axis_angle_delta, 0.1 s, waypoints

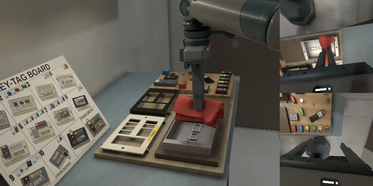R 509 -118 202, 0 0 -100, 0 -100 0, 128. L 508 495 156, -1 -1 -100, -13 99 -1, 10. Base. Camera 303 1181 469, 46 -81 -36, -88 -46 -7

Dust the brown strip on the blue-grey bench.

right position: 0.0 0.0 0.0
left position: 0.6 8.2 0.0; rotation: 0.76 -0.64 -0.14 1.0; gripper: 0.5
base: 0.0 0.0 0.0
